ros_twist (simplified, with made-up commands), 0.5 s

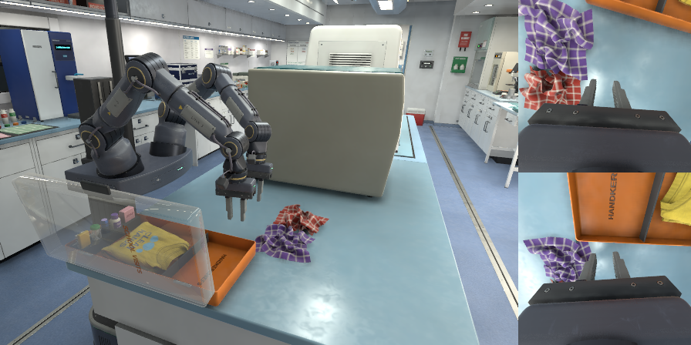R 578 -219 116, 0 4 -100, -99 -13 -1, 30. L 570 -72 118, 0 -16 -99, -99 -13 2, 30. Base. Camera 965 -1011 579, -35 87 -34, 93 38 2

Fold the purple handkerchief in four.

right_twist: {linear: {x: 0.000, y: 0.001, z: 0.000}, angular: {x: 0.00, y: 0.00, z: 0.00}}
right_gripper: {position: 0.030}
left_twist: {linear: {x: 0.000, y: 0.001, z: 0.000}, angular: {x: 0.00, y: 0.00, z: 0.00}}
left_gripper: {position: 0.030}
cmd_vel: {linear: {x: 0.020, y: 0.011}, angular: {z: 0.000}}
